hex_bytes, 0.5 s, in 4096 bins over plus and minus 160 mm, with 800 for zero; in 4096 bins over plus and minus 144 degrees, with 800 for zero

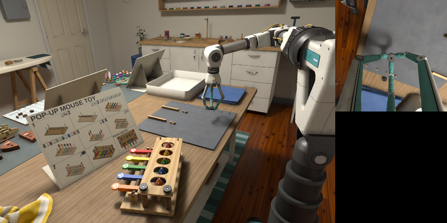R 228 528 1121, 1 100 1, -81 0 58, 21, tips 0 -17 199, 16 10 199, -13 8 198. Base. Camera 612, -2 44 90, 100 4 0

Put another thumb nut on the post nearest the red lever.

EA191971B8057FD6F1F67800800800800800800800800800800800800
